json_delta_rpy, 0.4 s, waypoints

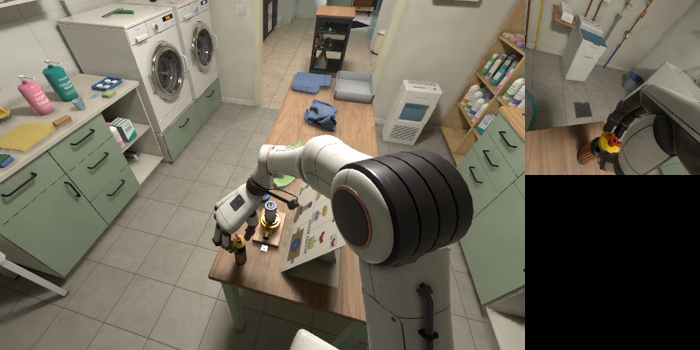R 317 443 132, 0 1 -100, -88 48 0, 32, tips 22 40 176, 34 93 178, 8 95 178, -14 58 83, -30 58 75. Camera 12 197 817, 62 33 -71, 47 -88 0

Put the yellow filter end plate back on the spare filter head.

{"arm": {"position": {"x": 44.8, "y": -10.0, "z": 63.7}, "rotation": {"roll": -0.6, "pitch": 0.0, "yaw": -7.4}, "grip": 0.13, "thumb": {"thumb_x": 0.0, "thumb_y": 16.0, "thumb_z": -4.0}, "index": {"index_x": -1.4, "index_y": -7.9, "index_z": -2.1}, "middle": {"middle_x": 0.0, "middle_y": -9.6, "middle_z": -3.0}, "ring": {"ring_x": -1.2, "ring_y": 2.2, "ring_z": -2.6}, "little": {"little_x": 0.0, "little_y": 0.9, "little_z": -2.2}}}
